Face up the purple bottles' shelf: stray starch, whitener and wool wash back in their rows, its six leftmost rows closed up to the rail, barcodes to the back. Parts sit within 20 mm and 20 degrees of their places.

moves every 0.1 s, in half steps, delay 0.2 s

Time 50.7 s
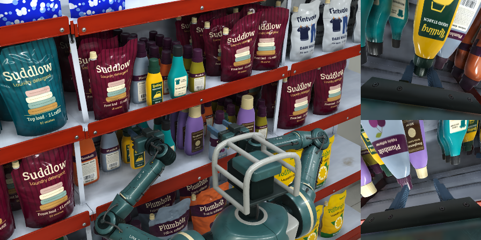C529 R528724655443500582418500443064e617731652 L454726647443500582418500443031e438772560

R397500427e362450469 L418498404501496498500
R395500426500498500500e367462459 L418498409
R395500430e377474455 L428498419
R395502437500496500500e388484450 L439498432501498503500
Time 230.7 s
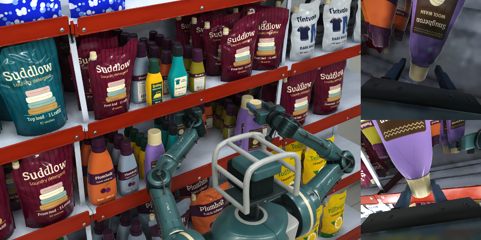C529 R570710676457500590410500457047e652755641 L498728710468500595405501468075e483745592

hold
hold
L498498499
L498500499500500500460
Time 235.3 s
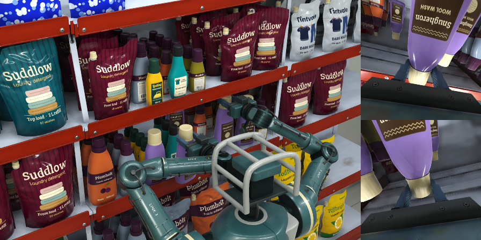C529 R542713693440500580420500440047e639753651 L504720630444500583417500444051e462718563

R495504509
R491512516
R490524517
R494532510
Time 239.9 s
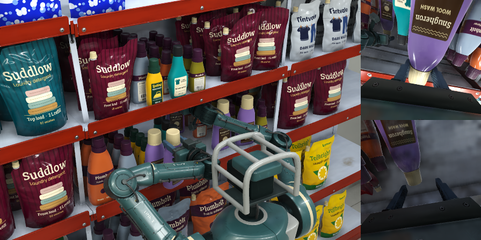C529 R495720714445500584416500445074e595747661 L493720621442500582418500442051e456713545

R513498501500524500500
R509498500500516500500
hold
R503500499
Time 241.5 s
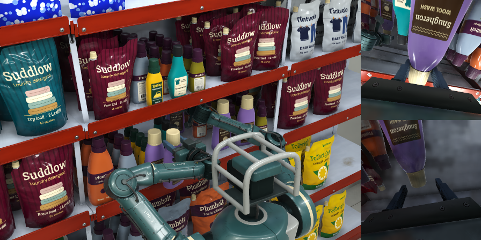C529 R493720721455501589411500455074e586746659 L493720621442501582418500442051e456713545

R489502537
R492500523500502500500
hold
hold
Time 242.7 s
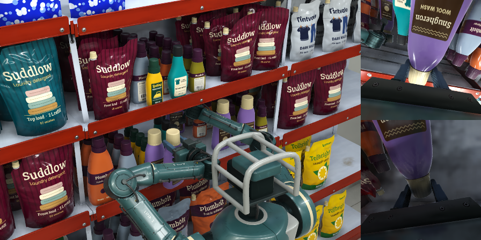C529 R491720730461501592408500461047e580746658 L492720621442500582418500442051e456713545

R502500501500500500490
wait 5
R500486496500498500500
R502474488500492500500
R504462463502478501500
R507462442502466501500
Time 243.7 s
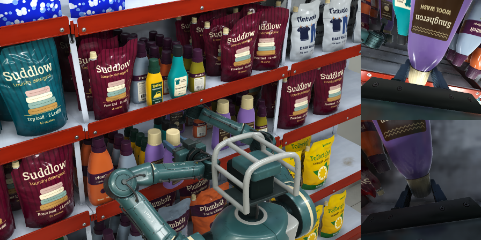C529 R491719730460502592408500460046e581745658 L492720622442501582418500442051e456713545

R508470436502464501500e569496508
R508482440502466501500e562502507
R505490455502474501500e545504505
R504492472502482501500e529502502
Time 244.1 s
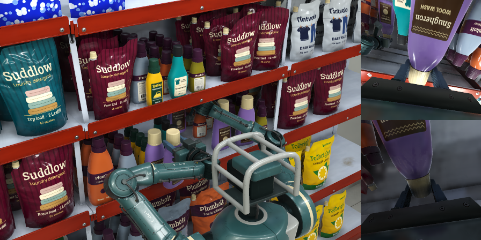C529 R492714719441501581419500441046e594745660 L492720622442500582418500442051e456713545

R502494485
hold
hold
hold
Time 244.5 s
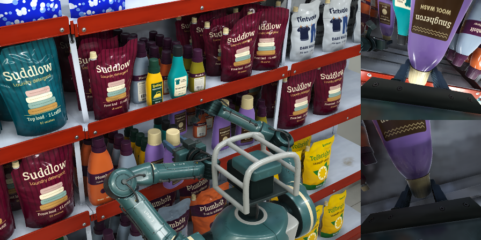C529 R493713714432501574426500432046e597745660 L492720622442501582418500442051e456713545

hold
R501504498502502501500
R502514497502506501500
R502524497
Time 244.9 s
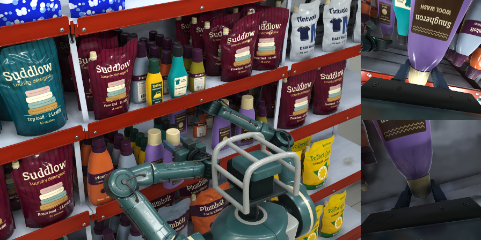C529 R493713714433501574426500433046e597745660 L492720622442501582418500442051e456713545

R502528497501502503500
R501522498
R501512498
R499502497
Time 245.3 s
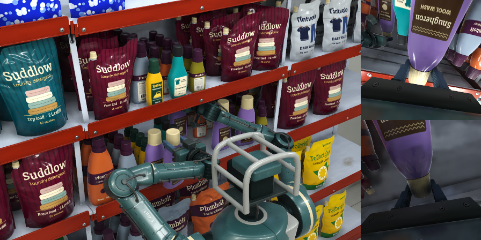C529 R493719713434500576424500434046e598749661 L492720622442501582418500442051e456713545

R501502498500502500527
hold
hold
hold
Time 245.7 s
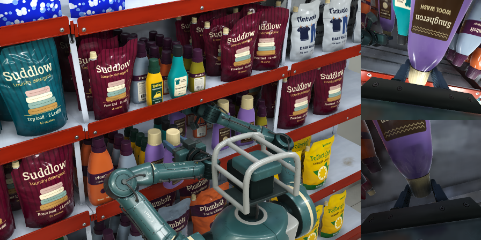C529 R493720713435499576424500435058e598749661 L492720621442500582418500442051e456713545

hold
hold
hold
hold
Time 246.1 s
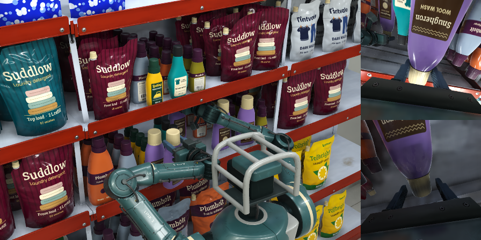C529 R493720713435499576424500435073e598749661 L492720621442500582418500442051e456713545

R509500487
R521500470 L503496504
R540498444e545496497 L507496516502502501500
R555498421e560494494 L517498532502504501500
R567496407e567494491 L532498559502508501500
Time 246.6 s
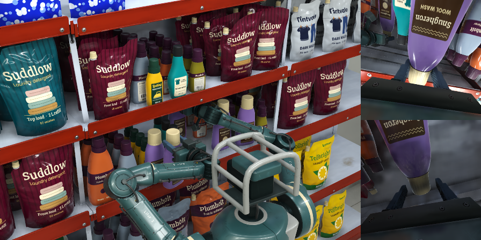C529 R496720709435500576424500435073e603749661 L493720622442500582418500442051e456713546

R573498401 L547496585500512500500
R584494407500502500500 L555496603500514500500e542506564
R594492417500504500500 L560498611502516501500e548508566
R608486434500510500500 L562498612502516501500e551512565
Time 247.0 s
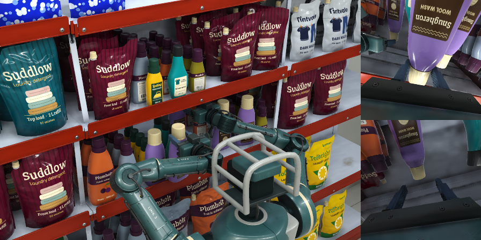C529 R511720689435499576424500435073e617749659 L500720637448500585415500448051e463713557

R615482454498514499500 L559498608499516502500e550516562
R622478474498516499500 L550496592499514502500e544516552
R626476487500518500500 L539498574502510501500e538516539
R626474495500520500500 L527496549502508501500e528512527
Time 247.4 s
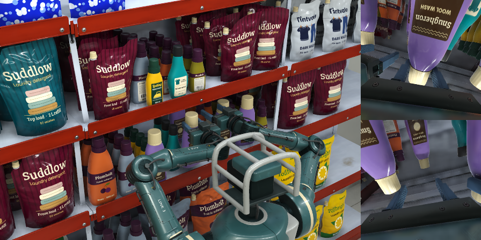C529 R534717677441499581419500441073e634749653 L513720660457500590410500457051e473717570

R620474498500520500500 L518496530e516508516
R602478497500516500500 L507496513e508502507
R582482497498512499500 L503498504
R557488500498510499500
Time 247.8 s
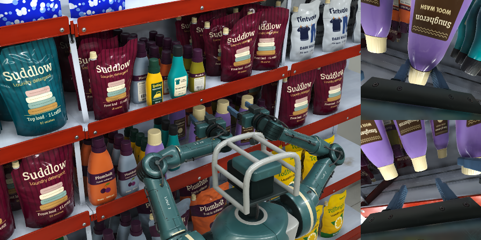C529 R560712676452499588412500452073e648753644 L518720670461500592408500461051e478719575

R534492501
R516496500
hold
hold
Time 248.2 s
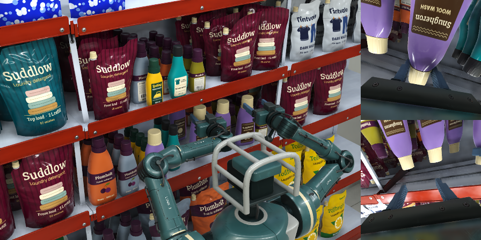C529 R570709676457500590410500457073e652755641 L518720670461500592408500461051e478718574

hold
L493496512
L486496529
L473498558
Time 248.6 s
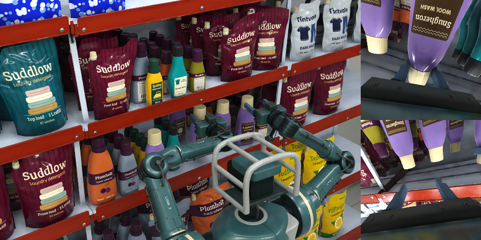C529 R571709676457500590410500457073e652755641 L518720670461500592408500461051e478719575

L463500583500502500500e511526526
L458500593e519530531
L459500591e526532532
L464506581e529534534
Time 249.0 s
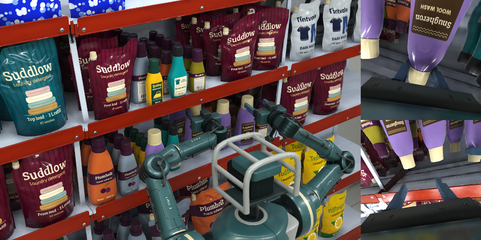C529 R570709676457500590410500457073e652755641 L512720684462500592408501462051e480724580

L472512567502500501500e526532531
L480522548e520528522
L487526532
L496524516
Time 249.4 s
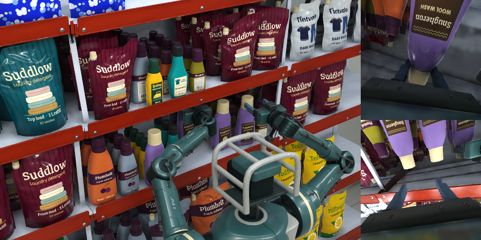C529 R570709676457500590410500457073e652755641 L505723701461500592408500461051e486731587

L500514504
L501504498
L498502499500500500522
L500500500
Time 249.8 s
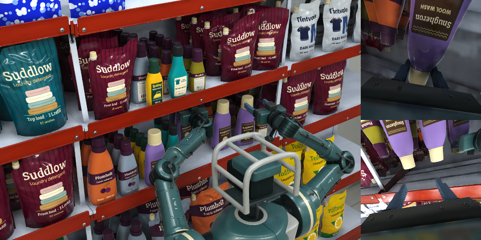C529 R571709676457500590410500457073e652755641 L504727704462500592408500462051e486734588

hold
hold
L500502500
hold
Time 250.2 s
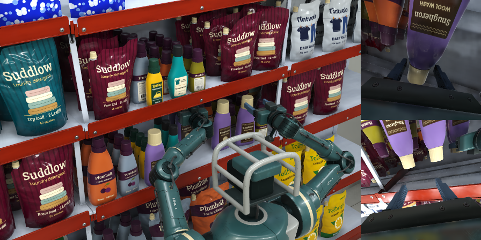C529 R571709676457500590410500457073e652755641 L503727704462499592408500462073e486734588

hold
hold
hold
L499502502
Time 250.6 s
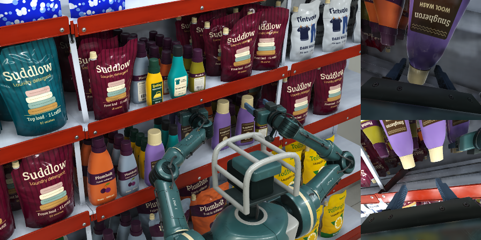C529 R571709676457500590410500457073e652755641 L503727704462500592408500462073e486734588

hold
hold
hold
R488506505501498498500 L506500485
